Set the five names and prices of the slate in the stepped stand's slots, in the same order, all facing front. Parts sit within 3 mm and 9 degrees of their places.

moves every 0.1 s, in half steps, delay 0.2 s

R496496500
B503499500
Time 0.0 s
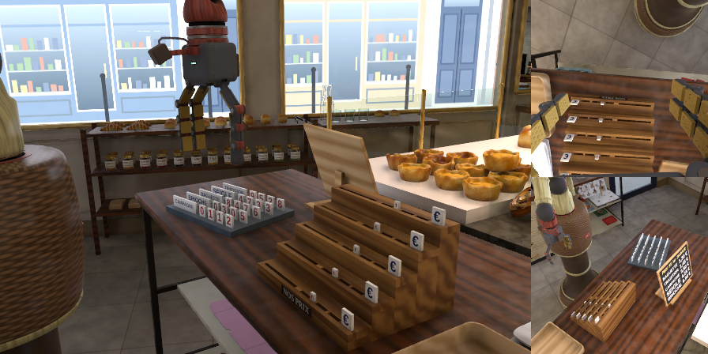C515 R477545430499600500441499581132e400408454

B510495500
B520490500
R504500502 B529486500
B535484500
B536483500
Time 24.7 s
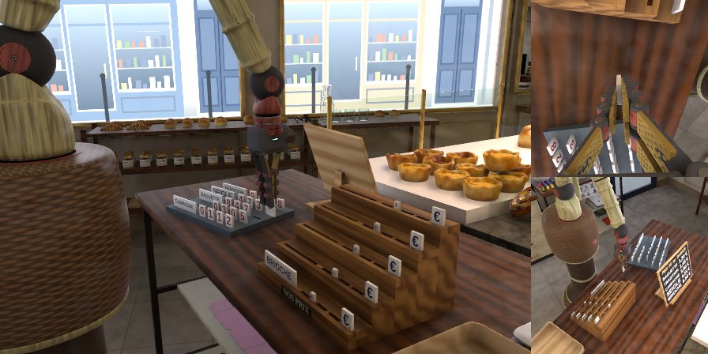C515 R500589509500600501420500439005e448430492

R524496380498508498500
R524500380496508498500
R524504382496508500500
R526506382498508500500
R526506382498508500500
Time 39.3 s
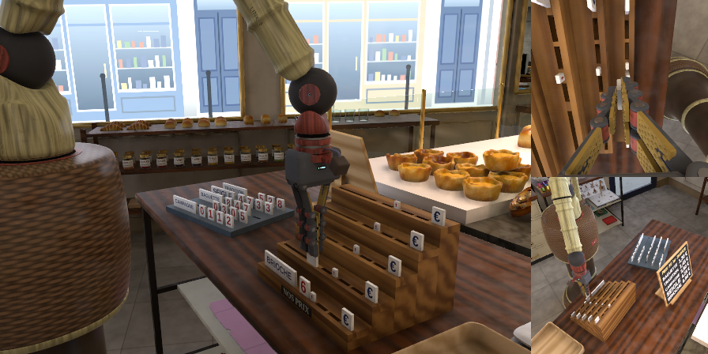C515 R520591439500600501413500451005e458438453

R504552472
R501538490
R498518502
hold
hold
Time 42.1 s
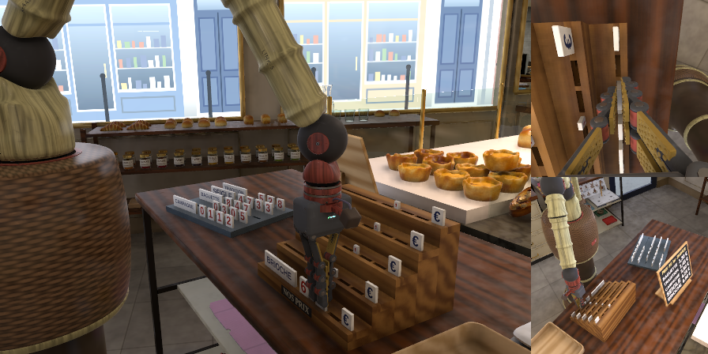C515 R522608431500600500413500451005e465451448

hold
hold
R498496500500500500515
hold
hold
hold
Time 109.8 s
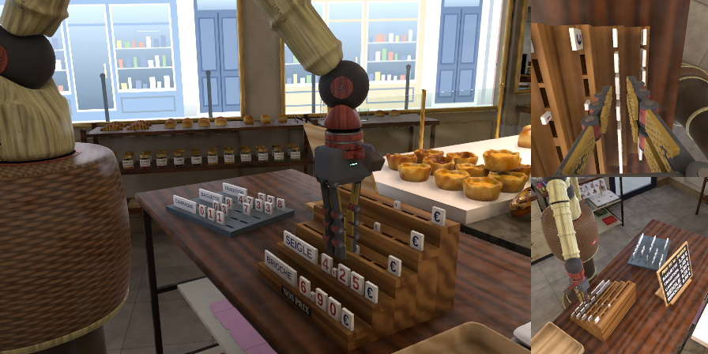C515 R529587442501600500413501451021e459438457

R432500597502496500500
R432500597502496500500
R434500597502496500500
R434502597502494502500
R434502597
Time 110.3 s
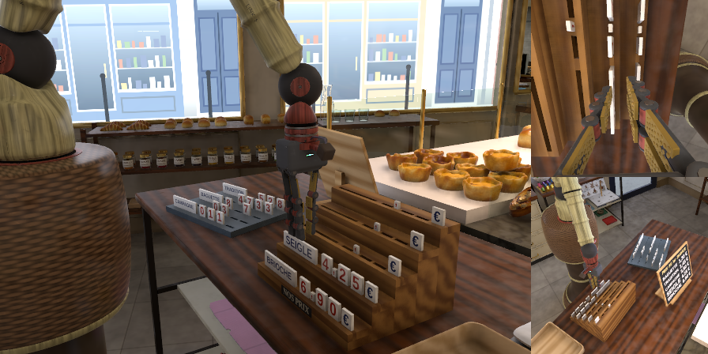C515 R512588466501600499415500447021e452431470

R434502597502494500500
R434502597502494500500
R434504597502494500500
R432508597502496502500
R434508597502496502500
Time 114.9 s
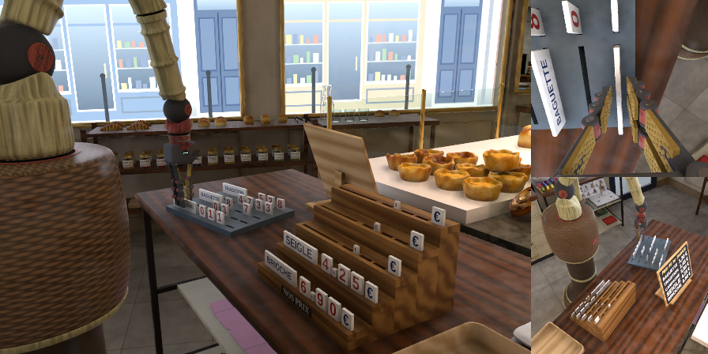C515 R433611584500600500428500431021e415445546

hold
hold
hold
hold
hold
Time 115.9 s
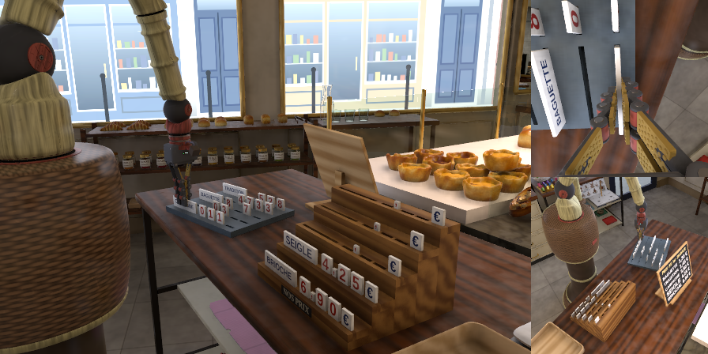C515 R433611585500600500428500431005e415445546

R500424496
R507414487
R520426472
R540448451500502500500
R560468429498504500500
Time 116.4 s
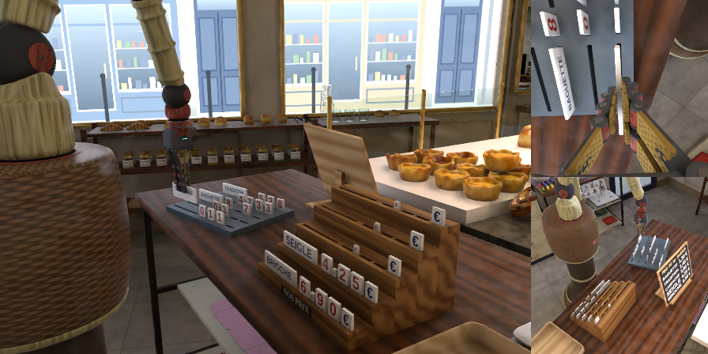C515 R434596583500600500428501431005e412433537

R572482414498506500500
R576486408500506500500
R576484406500506500500
R576482408498506498500
R576484408498506498500
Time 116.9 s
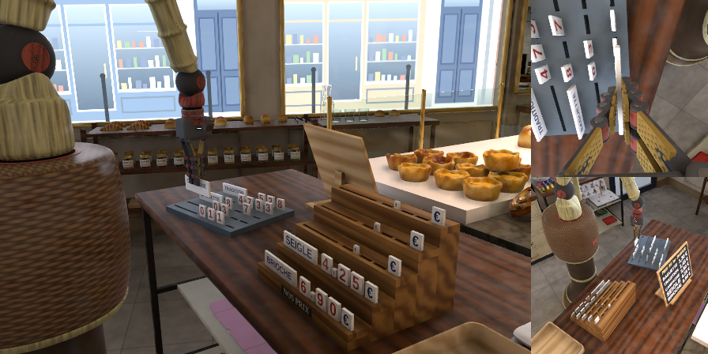C515 R450590565499600501425500434005e421427523

R576484408498506498500
R576484408498508498500
R576484408498508498500
R578484408498506498500
R578484408498506498500
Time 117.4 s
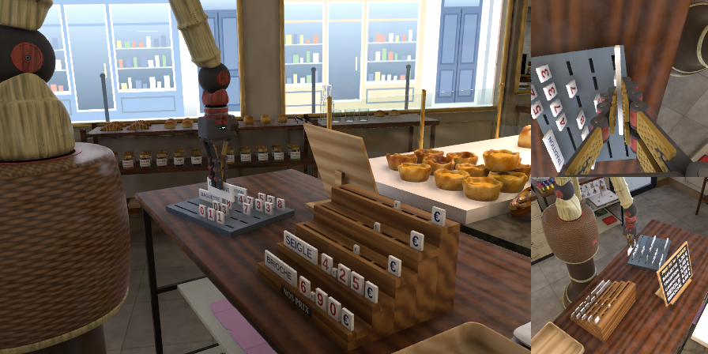C515 R469586542500600501421500439005e430424509

R578484408498508498500
R576486406498508500500
R576484408498508500500
R576484408498508498500
R578484408496506498500
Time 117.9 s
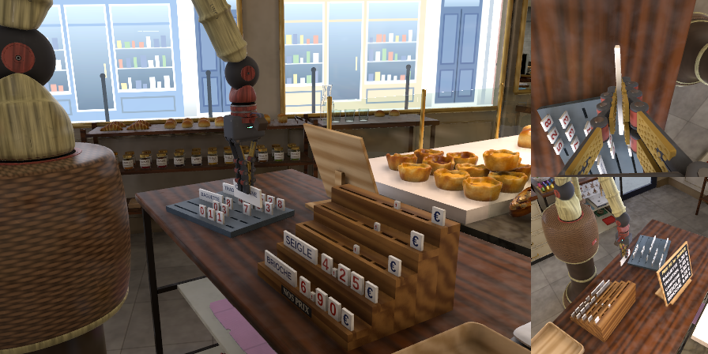C515 R488583520499600501418500443005e439424496

R576484408496506498500
R576484410498506500500
R576484410498506498500
R576484410498506498500
R574484412498506498500
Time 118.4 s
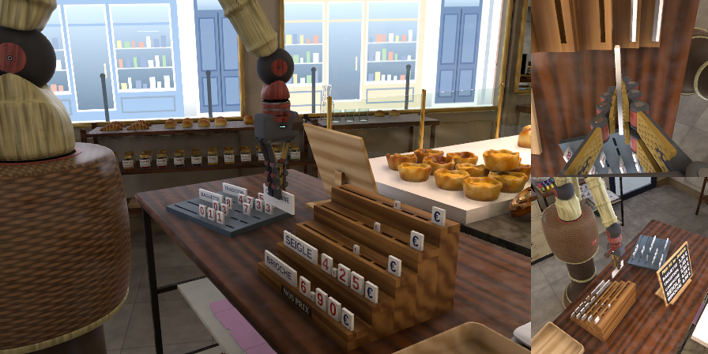C515 R506580500500600501415500448005e445425486

R565494423
R549512440498502500500
R531524463498502498500
R513530485
R500524498
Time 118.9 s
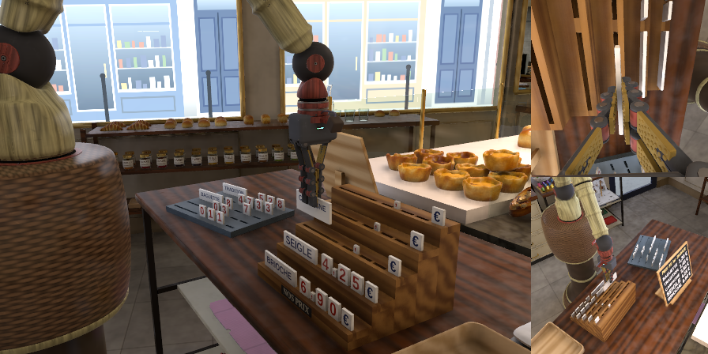C515 R524580478499600501413500451005e456432475

hold
hold
R498496500
hold
hold
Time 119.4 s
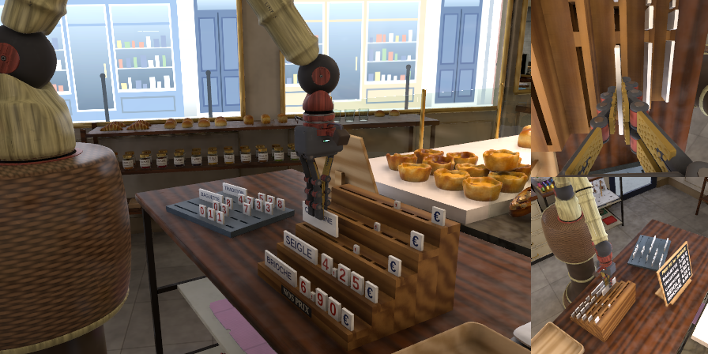C515 R525584477500600500412500452005e457434475

hold
R496494504
R494494503
hold
hold
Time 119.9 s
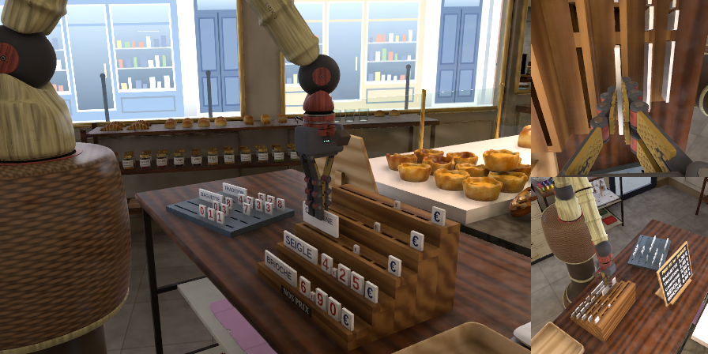C515 R525584478500600500412500452005e457434475

hold
R498498500
R498500500500500502500
R498504498498500502500
R498506498
R498508500
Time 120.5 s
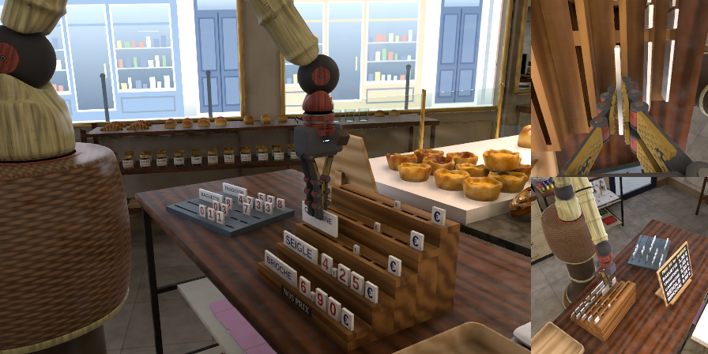C515 R525585478499600500412500452005e458435475

R496506500
R496506500
R496506500
R498506500
R498506502
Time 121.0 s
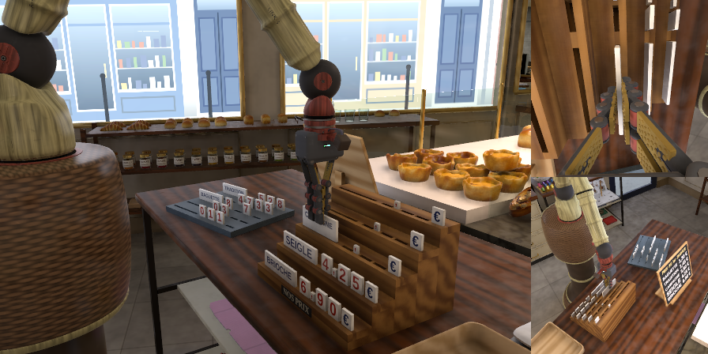C515 R525587477499600499412499452005e459436475

R498506502
R498506500
R498506500
hold
hold
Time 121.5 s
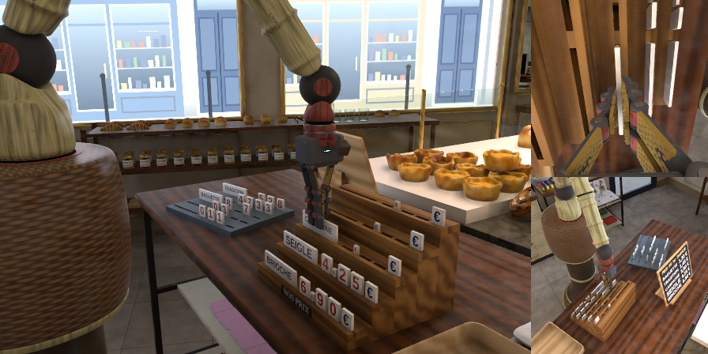C515 R525590477499600499412499452005e460438475

R496496500
hold
hold
hold
hold
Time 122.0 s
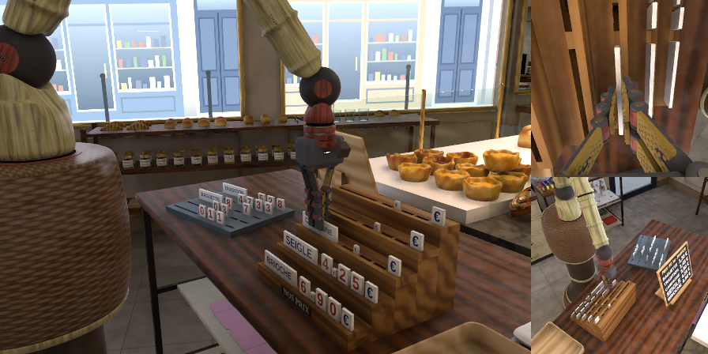C515 R525590477499600499412499452005e460438475

hold
R498496502500500500515
hold
hold
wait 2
R496496500
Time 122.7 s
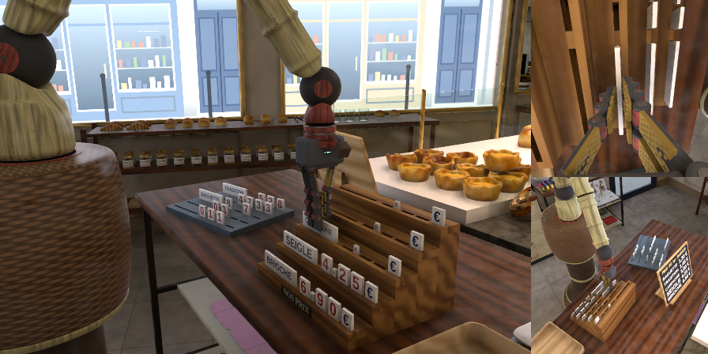C515 R525590477499600500412499452017e460438475

R496492500
R496480500
R498462502
R496442506
R490438519
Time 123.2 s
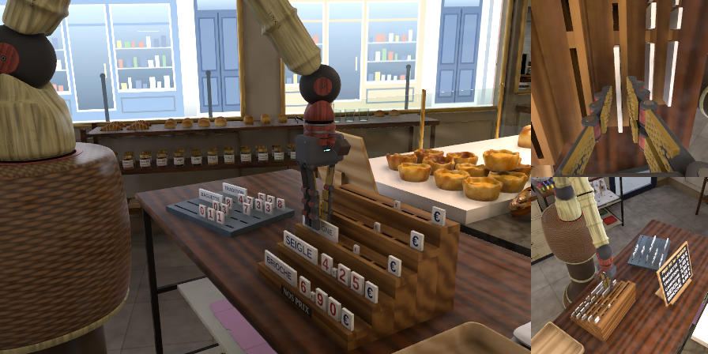C515 R525587477499600500412499452021e459436475

R484452545500498500500
R476478572500496500500
R470496594500492502500
R467504604500492500500
R467508608502492500500
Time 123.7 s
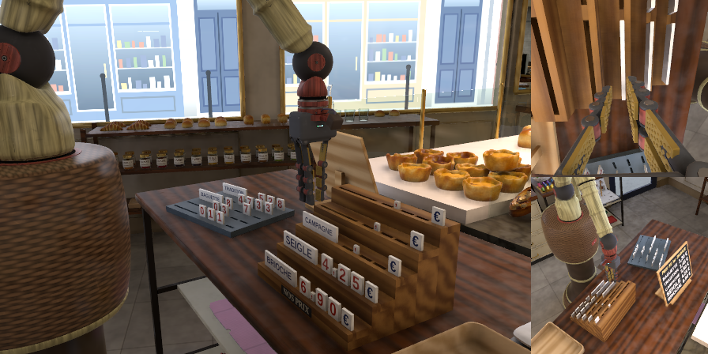C515 R521578490499600499414499449021e453430482

R465514607502492500500
R465522603502490500500
R467528604502490500500
R467530604502490500500
R467532604502490500500
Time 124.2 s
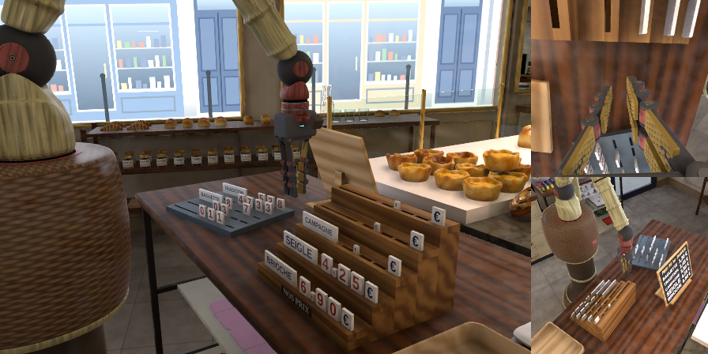C515 R514583514499600499418499443021e451431493

R467532602502490498500
R467532602502490498500
R467532602502490500500
R469532602502492500500
R469532602502492500500
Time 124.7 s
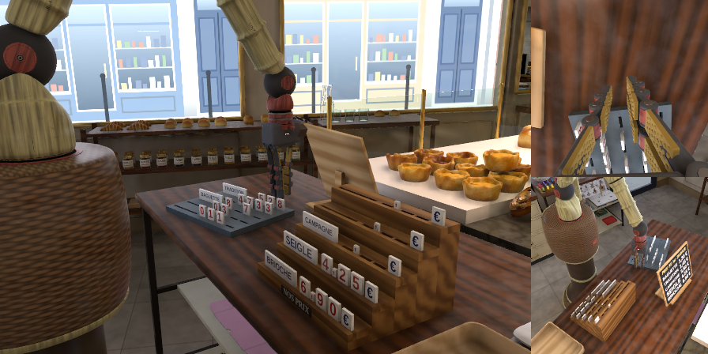C515 R506592543500600499423499436021e450439512

R469530600502492500500
R472530592502494500500
R475528576504496498500
R484522551
R492514527502498500500
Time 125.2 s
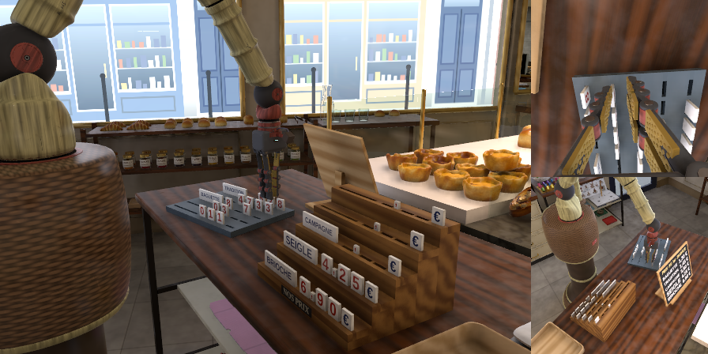C515 R499601568500600499427499432021e448448527

hold
hold
hold
R498496498
R498496498
